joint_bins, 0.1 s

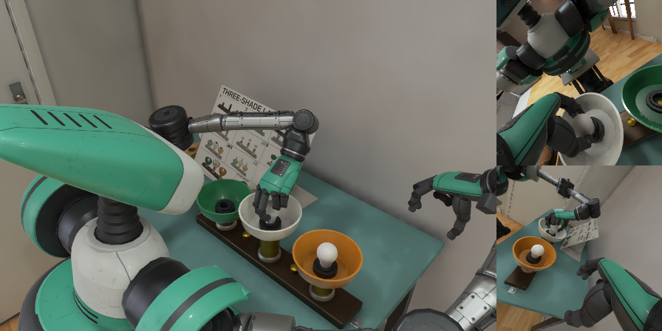R joints 108 57 -73 61 127 -98 -63, 540 -331 273, 2 14 -99, 18 97 14, 70, tips 15 5 124, 23 90 125, 6 89 125, -10 40 66, -21 39 60. L joints 107 12 -86 73 132 -111 -105, 417 -12 182, 0 -1 -100, 100 7 0, 36, tips 21 -20 124, 24 -72 125, 6 -70 125, -10 -42 56, -22 -42 51. Torso joints 224. Base. Camera -137 -504 823, 57 59 -57, 71 -70 -1

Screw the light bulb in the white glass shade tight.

128 128 128 129 128 128 128 185 128 128 128 128 128 128 128 128 128 128 128 128 128 128 128 141 123 109 127 138 129 105 53 128 128 128 128 128 128 128 128 128 128 128 128 128 128 128 128 128 128 128
